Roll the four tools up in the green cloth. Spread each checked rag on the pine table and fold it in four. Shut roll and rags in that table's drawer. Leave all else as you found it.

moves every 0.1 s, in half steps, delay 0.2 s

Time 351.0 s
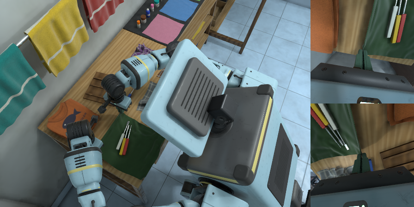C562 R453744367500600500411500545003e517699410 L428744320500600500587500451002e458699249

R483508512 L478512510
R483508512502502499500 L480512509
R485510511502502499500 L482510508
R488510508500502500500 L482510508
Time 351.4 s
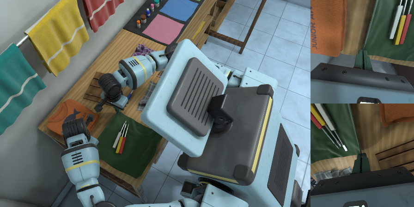C562 R450746369500600500411500546003e516700408 L424747322500600500587500451002e457701253

R491508509500504500500 L485508507
R491506509 L489508505
R494504505 L490506502
R497504503501502502500 L494504501
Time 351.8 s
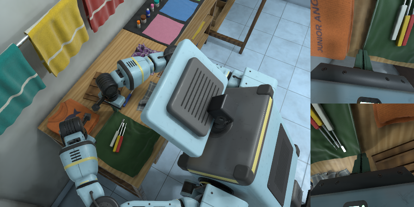C562 R447747371500600500412500548003e515701406 L421749324500600500587500451002e457702256

R499502503
hold
hold
R501500502501500497510
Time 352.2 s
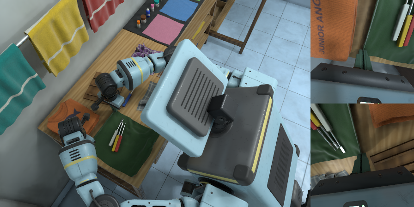C562 R446748371499600500413499549003e515701406 L420749324500600500587500451002e457702257

R501500502501500497508
hold
hold
R499498498500500500505
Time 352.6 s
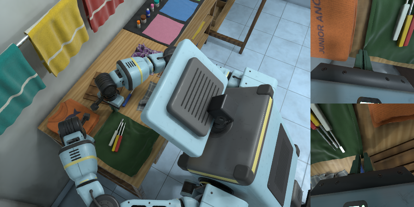C562 R446748372500600500413500549013e515701406 L420749324500600500587500451002e457702257

hold
hold
hold
R500494496498500501508
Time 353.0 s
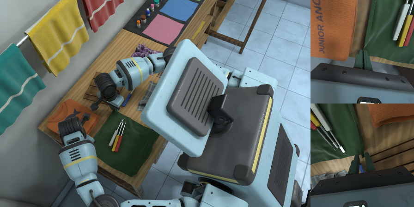C562 R446748371500600500413500549018e515701406 L420749324500600500587500451002e457702257

R501482493496498502500
R503474488495496504508
R505472482494494505500
R506480475493494503507
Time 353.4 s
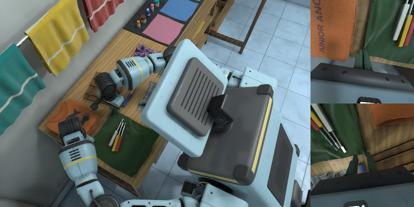C562 R447745370499600498412500548032e515700406 L420749324500600500587500451002e457702257

R507492466491492504500e502494504
R507504451491492504506 Le500496500
R508508439490492502500
R510510428488490503507
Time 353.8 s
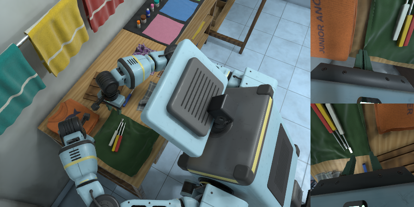C562 R448743362496600492410500543047e515699407 L420750324500600500587500451002e457702256

R507514422489490505500
R508514424489490505506
R507512431489490505500
R505510443489490505506
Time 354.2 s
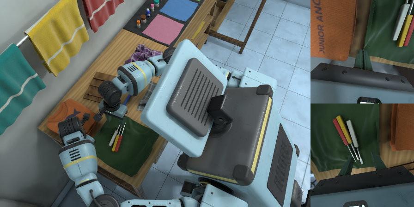C562 R450745346494598483407500536060e513703402 L420749324500600500587500451002e457701256

R504508459490492502500
R502504475493494503500
R500500491496496502500
hold
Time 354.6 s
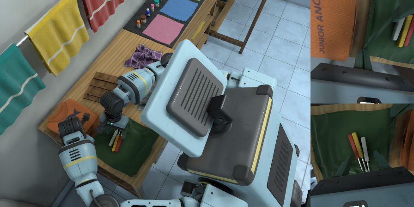C562 R451747337493597477405500530066e512706400 L420749324500600500587500451002e457701256

hold
hold
R500506500500500500497e501498502
R500512500e502500504
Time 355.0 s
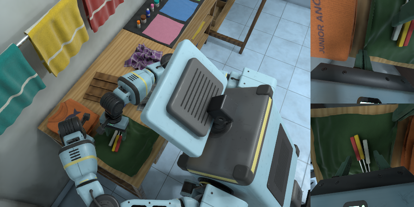C562 R451747336493597476404500529066e512706400 L420749324500600500587500451002e457701256

R500516500500500500497e502506504
R502520499500498500497e502510504
R501518497
R499512498500500500496
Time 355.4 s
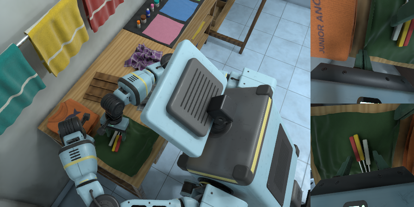C562 R451750336493597475404500529060e512707400 L420749324500600500587500451002e457701256

R499506498
R500502500
hold
R500500500500500500497
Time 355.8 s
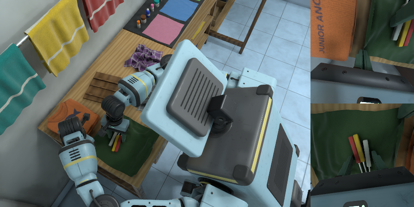C562 R451752336493597476404500528056e512708400 L420749324500600500587500451002e457701256

hold
R500500500500500500497
hold
R500500500500500500496
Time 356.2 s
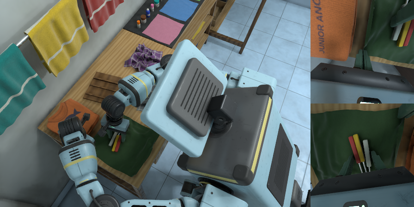C562 R451752336493597476404500528050e512708400 L420749324500600500587500451002e457701256

hold
R500500500500500500497
hold
R500500500500500500497
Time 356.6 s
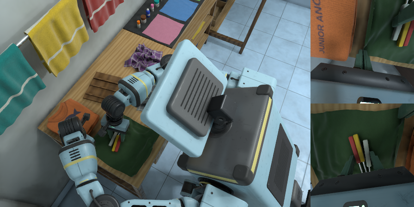C562 R451752336493597476404500528043e512708400 L420749324500600500587500451002e457701256

hold
R502500499500500500497
hold
R500500500500500500497
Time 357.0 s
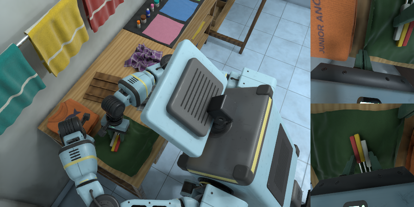C562 R451752336493597476404500528038e512708400 L420749324500600500587500451002e457701256

hold
R500500500500500500497
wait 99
R500498500
R499496498
R499494498
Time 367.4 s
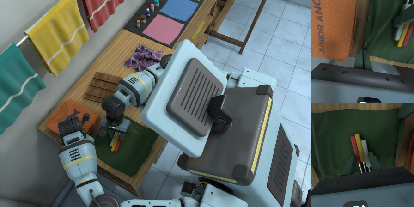C562 R451752336493597476404500528038e512708400 L420749324500600500587500451002e457701256

R500494496
R499494494500506500500
R499498492500512500500
R499500487500514500500
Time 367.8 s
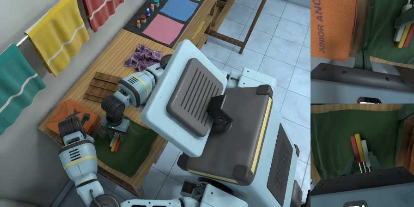C562 R451751335492597476405500530038e512707399 L420749324500600500587500451002e457701256

R500500485500514500500
R499498483500512500500
R499500483500512500500
R499500487500514500500
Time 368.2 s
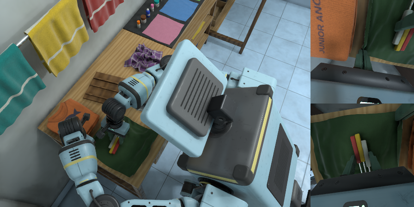C562 R451751332490597476408500540038e511707398 L420749324500600500587500451002e457701256

R500500491500514500500
R500502496
R501504497
R501506497
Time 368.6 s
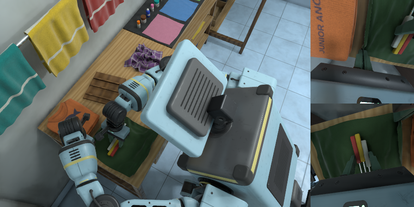C562 R451751329488597478412500548038e511706396 L420749324500600500587500451002e457701256

hold
R500502500
hold
hold
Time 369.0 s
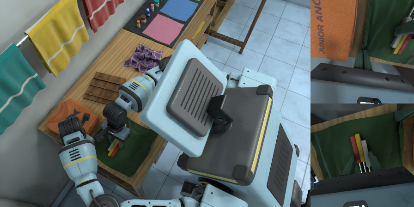C562 R451752329488597477412500547038e511707396 L420749324500600500587500451002e457701256

R500500500
hold
hold
hold
R500500500500500500506
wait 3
R500498500500500500506
hold
